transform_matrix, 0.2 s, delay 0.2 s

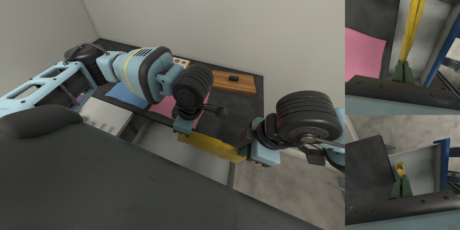R 374 -143 879, -1 0 -100, -100 -1 1, 3. L 374 55 878, 0 -1 -100, -100 0 0, 4. Base. Head 23 57. Camera 191 27 1258, 50 21 -84, 39 -92 0
right matrix: 0.005 -1.000 -0.014 0.374 -1.000 -0.005 -0.004 -0.143 0.004 0.014 -1.000 0.879; gripper: 0.003
left matrix: 0.001 -1.000 -0.004 0.374 -1.000 -0.001 -0.011 0.055 0.011 0.004 -1.000 0.878; gripper: 0.004
base: 0.000 0.000 0.000
head: 0.400 0.999

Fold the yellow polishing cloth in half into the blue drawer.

right matrix: 0.007 -1.000 -0.013 0.380 -1.000 -0.007 -0.004 -0.143 0.004 0.014 -1.000 0.832; gripper: 0.000
left matrix: 0.001 -1.000 -0.004 0.379 -1.000 -0.001 -0.010 0.056 0.010 0.004 -1.000 0.832; gripper: 0.006
